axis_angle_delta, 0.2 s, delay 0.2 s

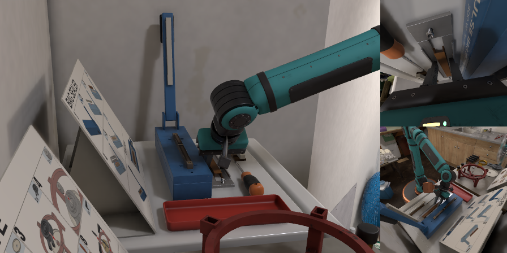R 582 -307 23, -8 -55 -83, 99 -15 0, 28. Camera 975 570 429, -33 -89 -31, -94 34 2

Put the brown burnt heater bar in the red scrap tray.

position: 0.0 0.0 1.3; gripper: 3.4
